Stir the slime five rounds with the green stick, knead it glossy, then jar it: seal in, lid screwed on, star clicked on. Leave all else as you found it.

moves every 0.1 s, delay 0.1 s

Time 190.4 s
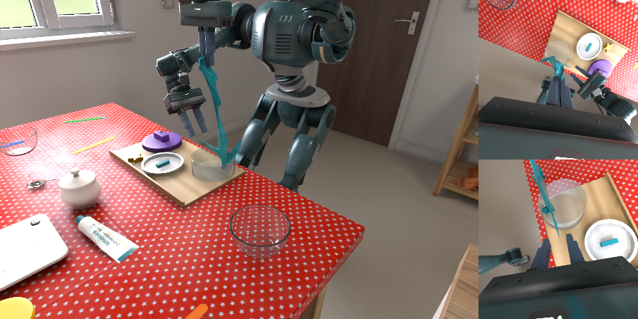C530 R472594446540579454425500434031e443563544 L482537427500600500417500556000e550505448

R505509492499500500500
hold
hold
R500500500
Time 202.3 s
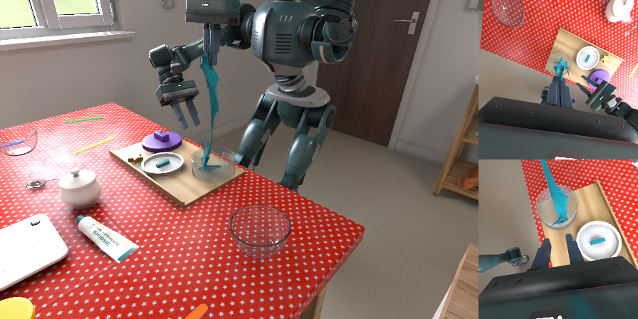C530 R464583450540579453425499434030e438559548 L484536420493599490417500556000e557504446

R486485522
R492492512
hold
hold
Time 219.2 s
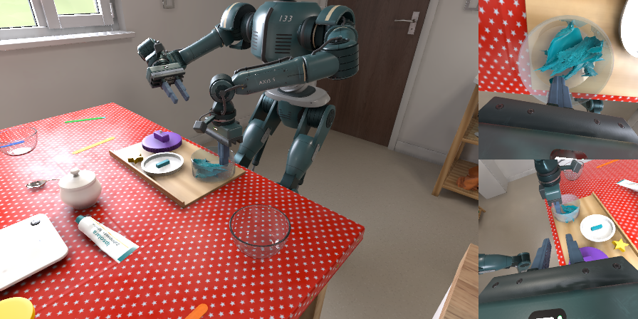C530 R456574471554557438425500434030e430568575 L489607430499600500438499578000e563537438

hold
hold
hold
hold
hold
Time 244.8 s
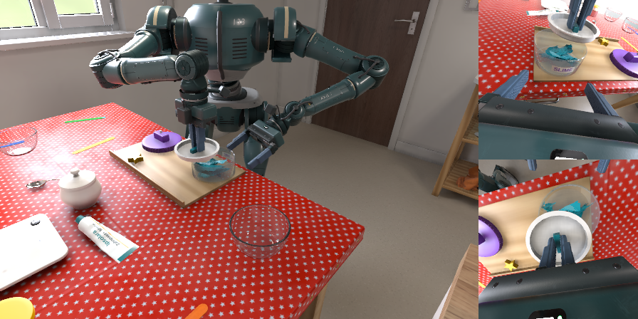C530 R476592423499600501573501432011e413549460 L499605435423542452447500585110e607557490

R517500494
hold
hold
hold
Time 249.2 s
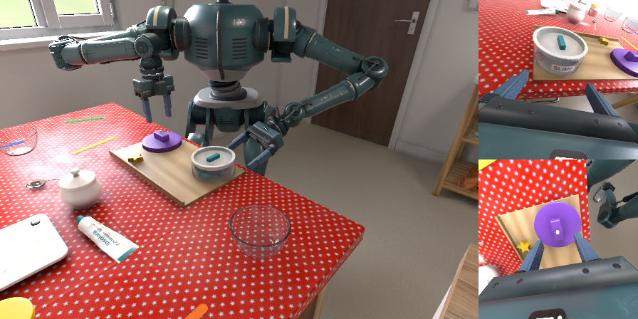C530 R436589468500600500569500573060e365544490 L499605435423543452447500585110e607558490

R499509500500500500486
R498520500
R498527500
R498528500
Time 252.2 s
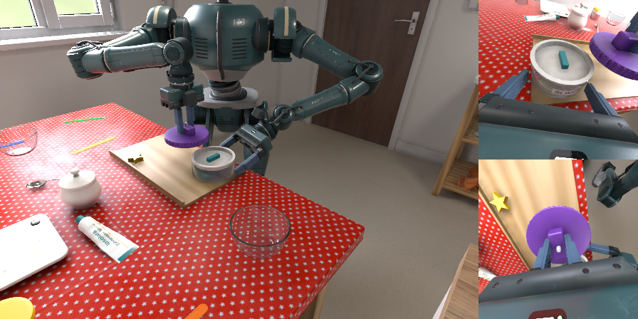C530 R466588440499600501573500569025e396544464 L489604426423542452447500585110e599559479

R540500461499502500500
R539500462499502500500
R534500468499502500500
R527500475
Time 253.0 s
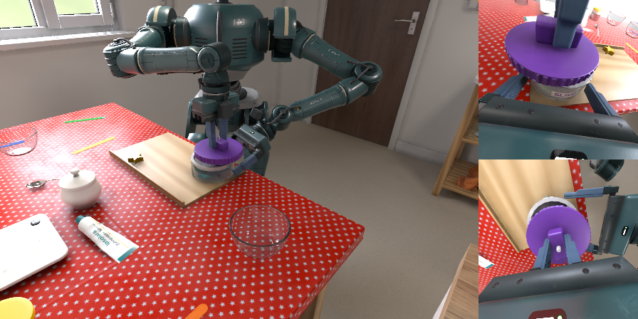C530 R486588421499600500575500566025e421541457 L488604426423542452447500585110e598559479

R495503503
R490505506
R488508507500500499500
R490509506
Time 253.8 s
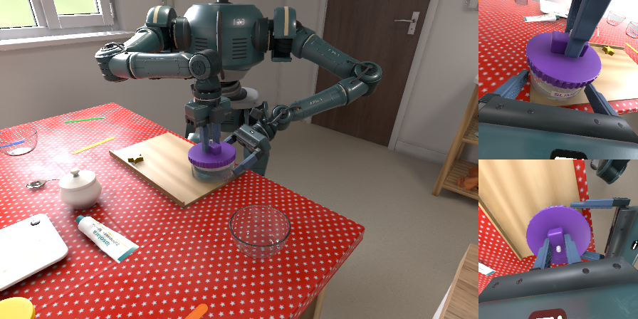C530 R481592424501600500575499567025e414544459 L488604426423542452447500585110e598559479

R500509500
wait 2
R499506500
R499503499
R500503499
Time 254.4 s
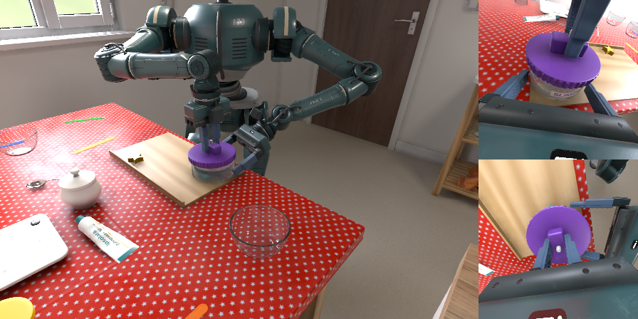C530 R481592424502600500575498567025e414544459 L488604426423542452447500585110e598559479

R501503499500501502500
R502503500
R502503502
R500503502
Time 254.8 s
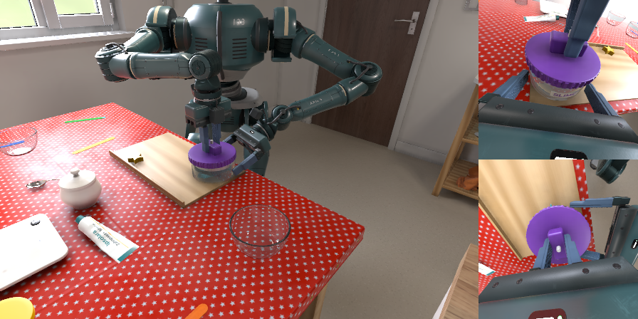C530 R481592424501600500575499566025e415544459 L488604426423542452447500585110e598559479

R498503502
R497503500
R497503499
R499504499
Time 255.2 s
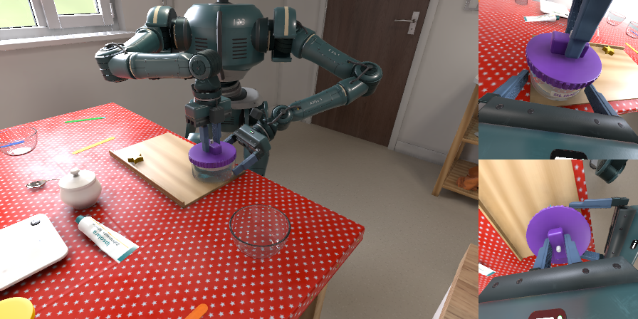C530 R481592424501600500575499566025e414544459 L488604426423542452447500585110e598559479

hold
R500506500
R500508500
hold
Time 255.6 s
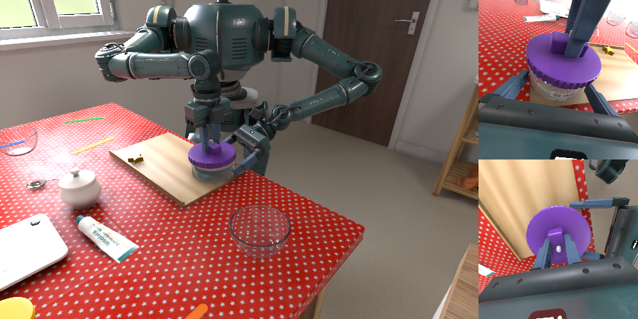C530 R481593424502600501575498566025e414544459 L488604426423542452447500585110e598559479

hold
hold
R500504500
R500501500
R501498500
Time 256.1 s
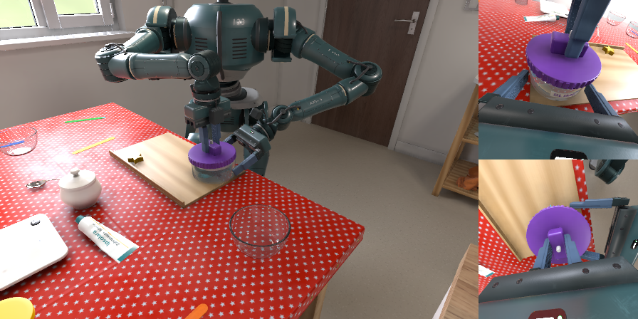C530 R481592424501600501575499566025e414544459 L488604426423542452447500585110e598559479

R502497500
hold
R501501500
R501504500
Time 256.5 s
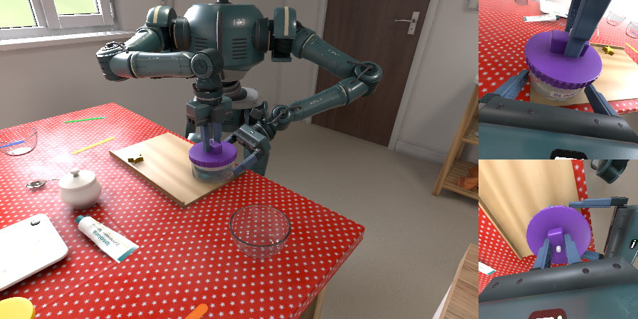C530 R482592424500600500575500566025e415544458 L488604426423542452447500585110e598559479

R500506500
R500506500
R500505500
hold
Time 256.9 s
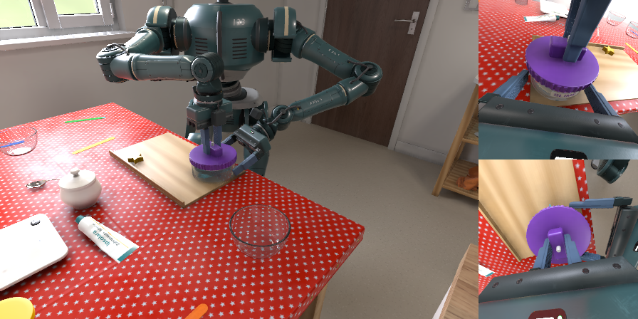C530 R482594424500600500575500566025e415544459 L488604426423542452447500585110e598559479

hold
L500500500500500500489
hold
hold
hold
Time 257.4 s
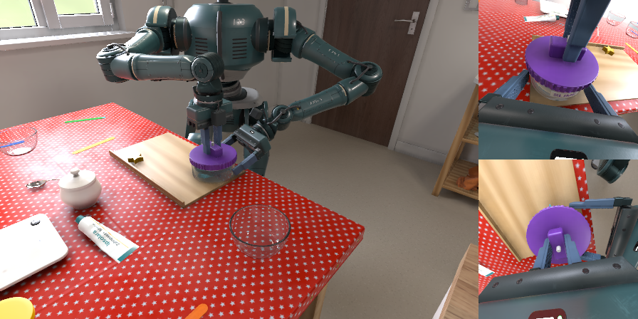C530 R482594424500600500575500566025e415544459 L488604426423542452447500585107e598559479

R500502500500509500500
R500503500500525500500
R500503500500540499500
R500503500500550499500
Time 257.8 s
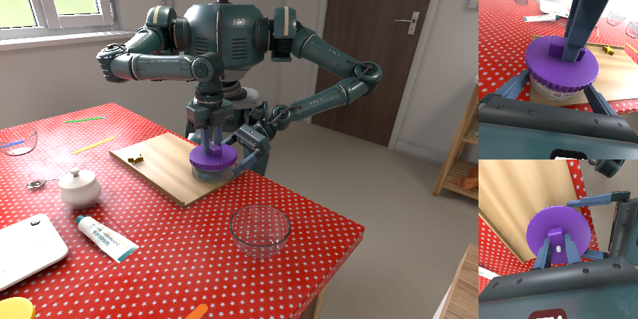C530 R482594424500600500588500547025e416545459 L488604426423542452447500585107e598559479

R499503500500555500500
R499503500500557500500e500510502
R499503500500557499500
R499503500500557499500
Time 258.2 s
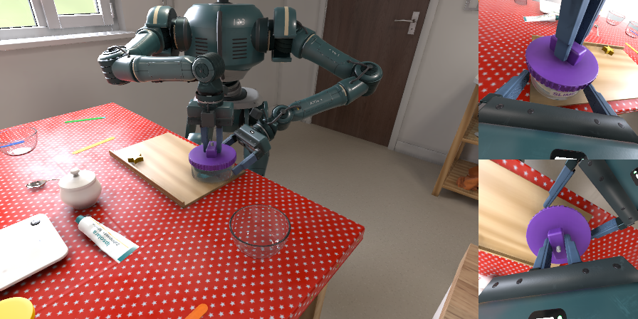C530 R482594424500600500596500472025e416548459 L488604426423542452448500585106e598559479

R499503500500557500500
R499503500500557500500
R499503500500557500500
R499503501500557499500
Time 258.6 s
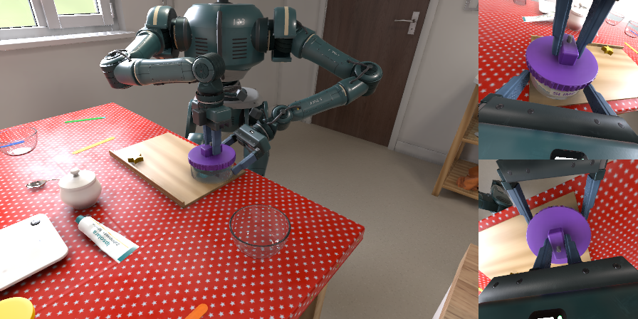C530 R482594424500600500546500411025e417550459 L488604426423542453448501585106e598559479

R498503501500557500500e500512503
R499503501501557500500
R499503501501557499500e499504501
R499503502500557499500
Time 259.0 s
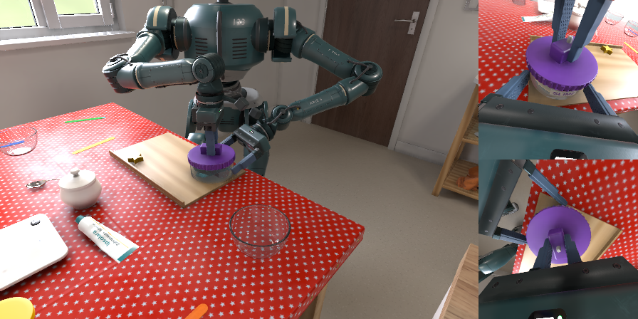C530 R482594424499600500467500405025e418552460 L488604427422542453449500586106e598559479

R499503502500557500500
R500503503501557500500
R500503502501557499500e498499500
R501503503500557499500
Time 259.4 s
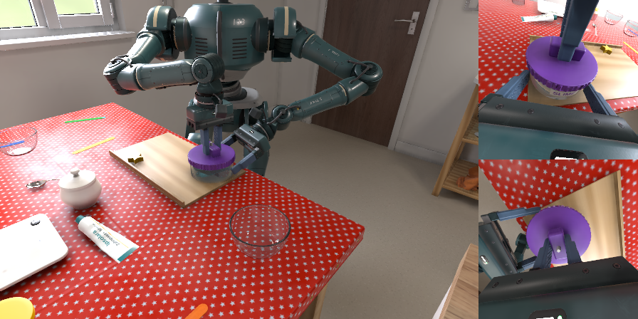C530 R481594424499600500409499459025e418553460 L488604427422542453449501586106e598559479

R501503503500557499500
R502503503501556499500e500505501
R502503503501556499500e497498500
R502503503500556499500
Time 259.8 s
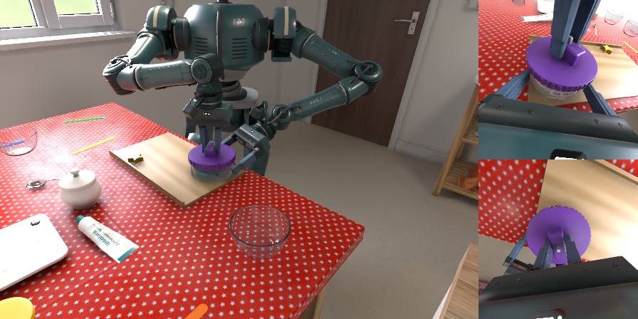C530 R481594424499600500407499538025e417553460 L488604427422542453449500586105e598559479

R502503503500554499500
R503503502501548499500
R503503502501535499525 L500500496500498500510
R503503502500517499500
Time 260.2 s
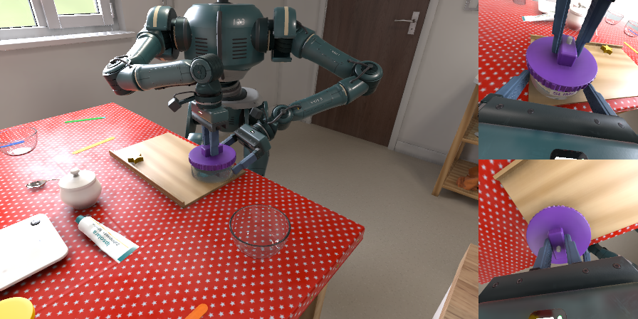C530 R481595424500600500455500589025e418554460 L489604427423542453448500585105e598559479

hold
R500500500500501500500
hold
hold
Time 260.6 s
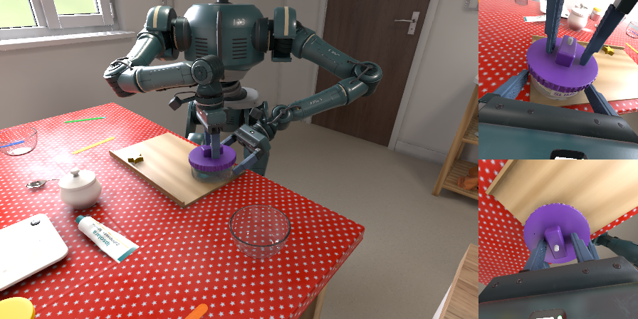C530 R482595424500600500463500593050e418555460 L488604426423542452447500585110e598559479

R500500500500491500525
R500500500500475500500
R500500500500460500500
R500500500500450500500
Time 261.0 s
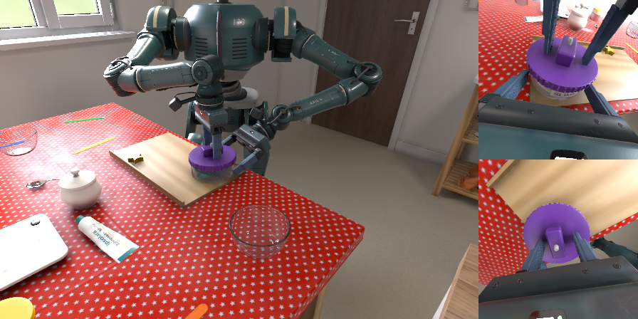C530 R482595424500600500442500582065e417554460 L488604426423542452447500585110e598559479

R500500500500445500500
R499500499499444500500
R500500500499444500500
R500500500500443500500
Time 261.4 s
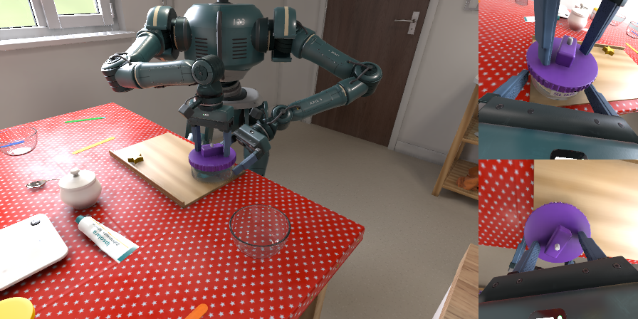C530 R482595424500600500401500517075e416550459 L488604426423542452447500585110e598559479

R500499500500443500500
R500500500500444500500
R500500500500444500500
R500500500500444500500
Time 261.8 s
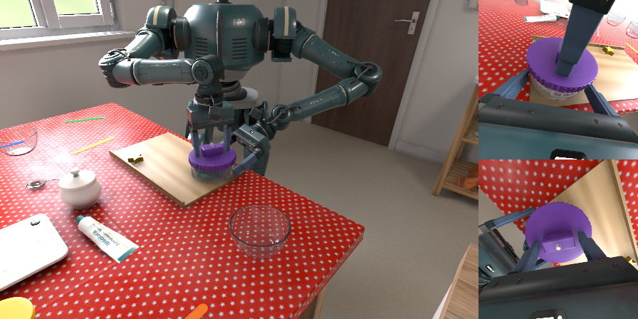C530 R482595424500600500421500439075e416547459 L488604426423542452447500585110e598560479

R500500500500444500500
R500500500500443500500
R500499500500443500500
R500499499500444500500
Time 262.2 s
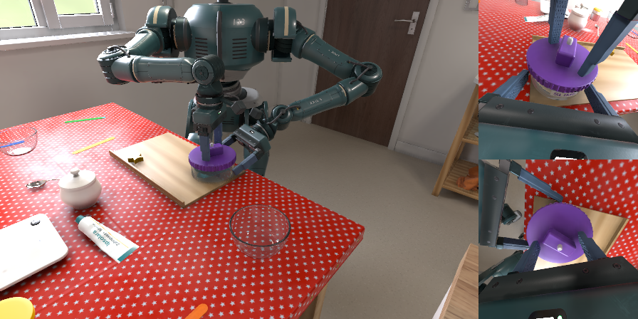C530 R482595424499600500491500400075e416545459 L488604426423542452447500585110e598560479

R500500500500444500500
R500500500500444500500
R500500500499444500500
R500500500499444500500
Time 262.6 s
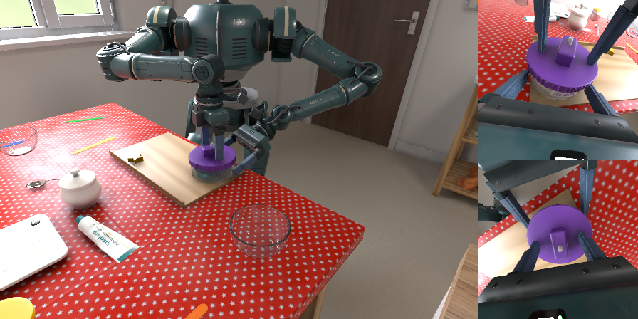C530 R482595424500600500566500425075e415543458 L488604426423542452447500585110e598560479

R500500500500443500500
R500500500500443500500
R500500500500447500500
R500500500500453500500
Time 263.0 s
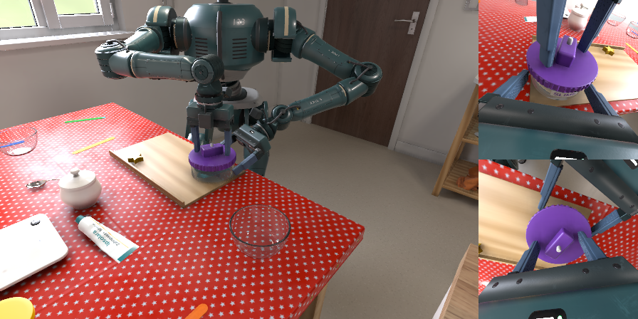C530 R482595424500600499600500497075e415541458 L488604426423542452447500585110e598560479

R500499500500466500500
R500500500500483500500
R500500500
hold
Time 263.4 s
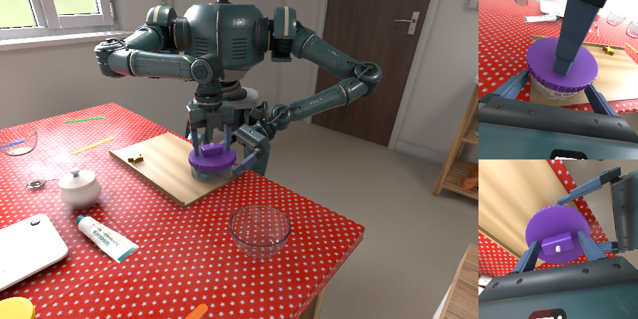C530 R482595424501600500593500537075e415541458 L488604426423542452447500585110e598560479

R500500500500500500460 L500500500500500500489
R500500500500500500460
R500500500500500500460
hold
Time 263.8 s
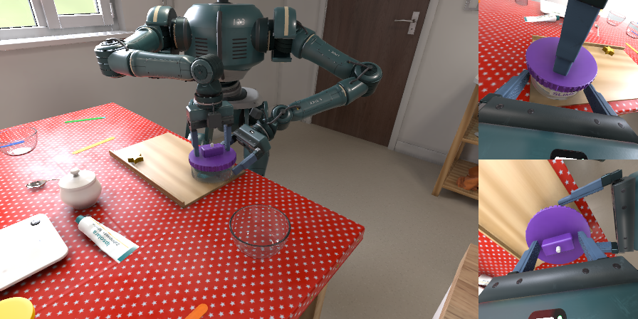C530 R482595424501600500593500537075e415541458 L488604426423542452447500585105e598560479

hold
hold
R500500500500500500460
R501500501500500500460
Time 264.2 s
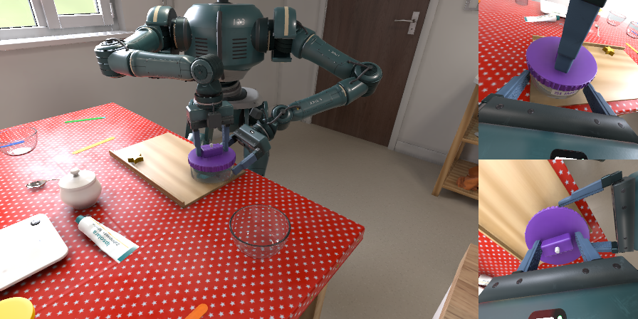C530 R481595424500600500593500536058e414541458 L488604426423542452447500585104e598559479

R502500501500500500490
R502500501500500500490
R502500501500500500490
hold
hold
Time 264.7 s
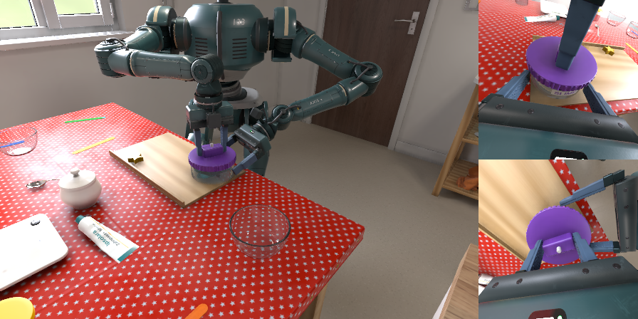C530 R481595424500600499593501536057e415541458 L489604426423542452447500585104e598559479

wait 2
R502501501500516499500
R501501501500533499500
R501501500501544499500
R501502500501550500500e501507501
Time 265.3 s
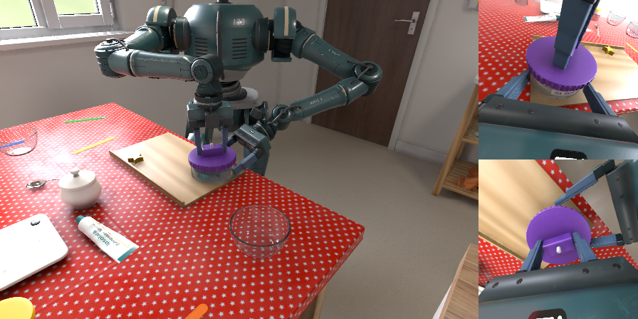C530 R481595424500600500600500507057e415541458 L488604426423542452447500585104e598559479

R501502500500553500500
R500502500500553500500
R500502500501553499500
R499503501501553499500 L500500499
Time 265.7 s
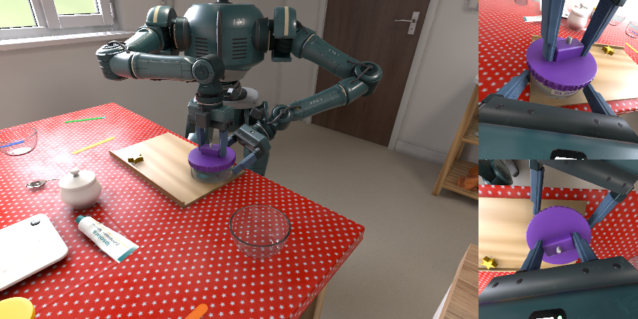C530 R482595424499600499578500437057e416543458 L488604426423542452447500585104e598559479

R499503501501554499500
R499504501501554500500
R499504501501553499500
R499504502501553499500
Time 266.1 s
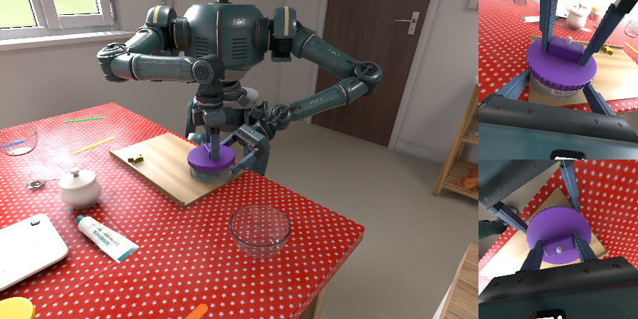C530 R482595424499600500512500401057e416545458 L488604427423542453448501585104e598559479

R499505502500553499500
R500505502501553499500e499511502
R500505503501553499500
R500506504501553499500
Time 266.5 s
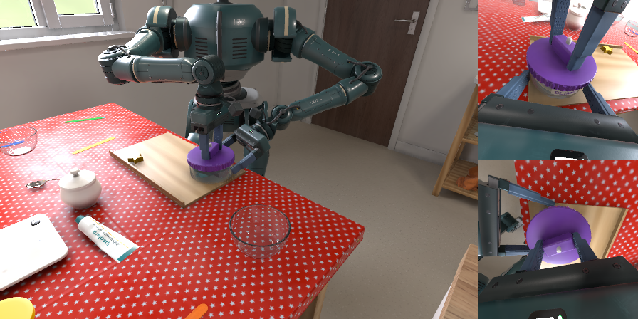C530 R482595423499600500440499420057e416547459 L488604427422542453448501586104e598559479

R501506504500553499500
R501506504500553499500
R502507504501553499500
R502507504501553499500
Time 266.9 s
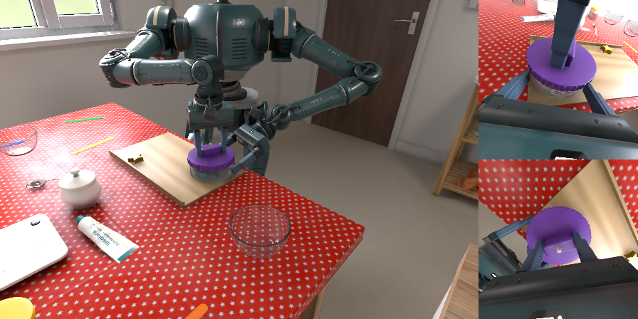C530 R481595423499600500401499485057e417549459 L488604427422542453449501586104e598559479

R503507504500553499500
R504507504500553499500
R504508504500553499500e501515504
R504508504500551499500
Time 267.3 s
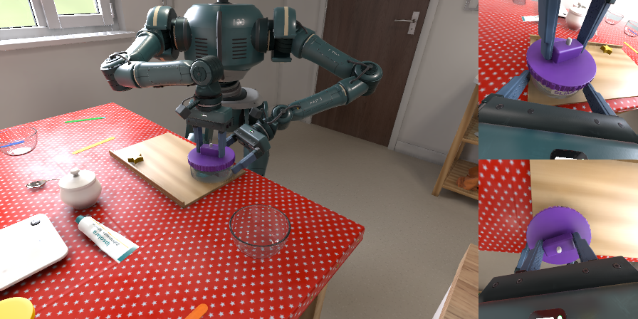C530 R481596423499600500419499558057e417552460 L488604427423542453448500585104e598559479

R504508504500547499500
R505508503500540499500
R505508503500524499500
R505508502500513499500
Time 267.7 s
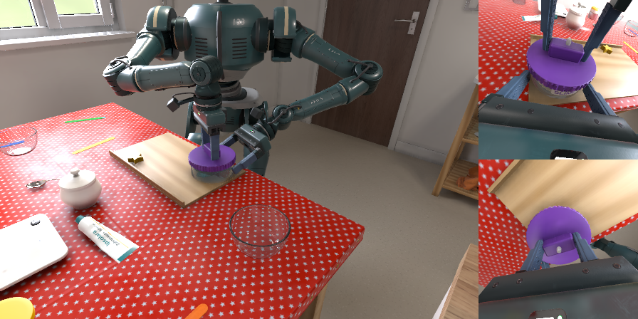C530 R480596424499600501465499594057e417555460 L489604427422542454450500587102e599558479

hold
hold
R505504502
R505501502500502499516 L497500495500497501509
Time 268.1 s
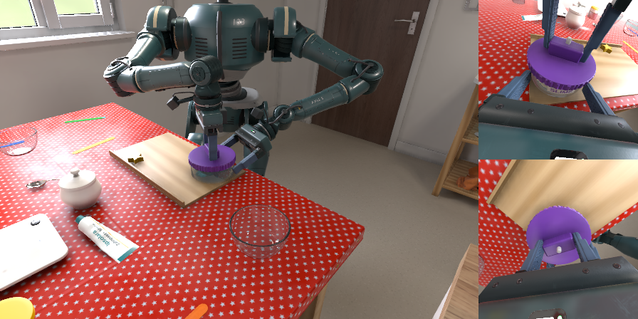C530 R480596424499600501470499595057e417555460 L489604427422542454449500586101e599558479

R505500503
L498500497500498500500
hold
R499498499 L501500500
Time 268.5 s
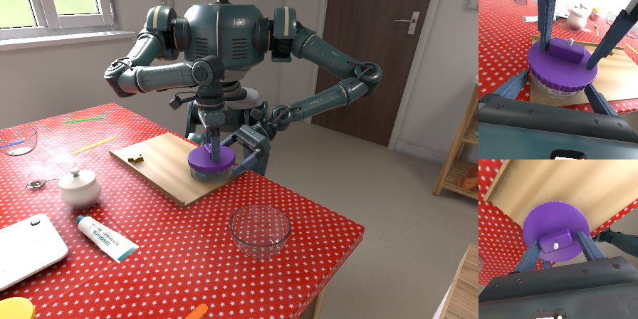C530 R482596425500600501472499596073e418555460 L488604426423542452447500585110e598559479

R497488498500499500500e496487497 L505499503
R493477499500498500491e493477495 L511498507
R482475503500496500500e480474498 L516495510
R471480507500493500500e467474503 L518493512
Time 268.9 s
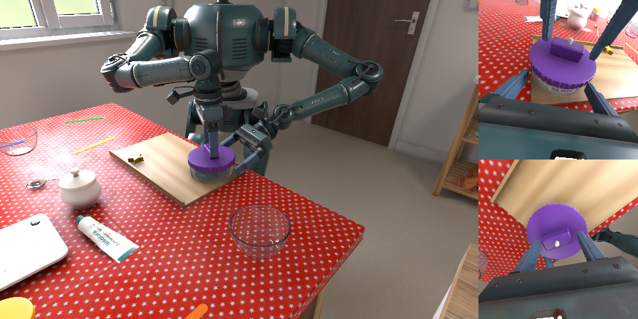C530 R480589424500600500470500595065e414548459 L491603428423542452447500585110e601558482

R459489510500490500500e457480509 L518491511
R452497514500487500500e453491515 L517489510
R449501515500487500500e452498520 L516486509
R449501515501487500500 L514483509
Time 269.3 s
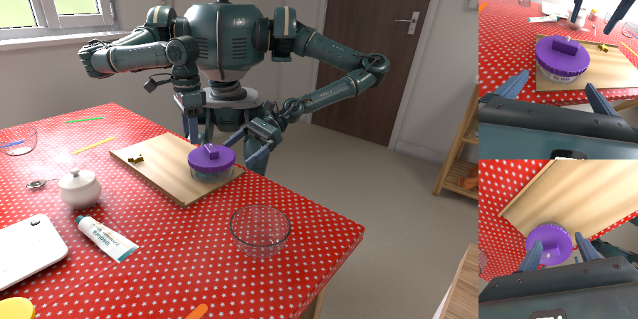C530 R462586429500600500455500589064e394543465 L499599433423542452447501585110e608552489

R449501515501487500500 L511484507
R448501516500486500500 L507487504
R448501515500486500500 L504493502
R450501514500487500500
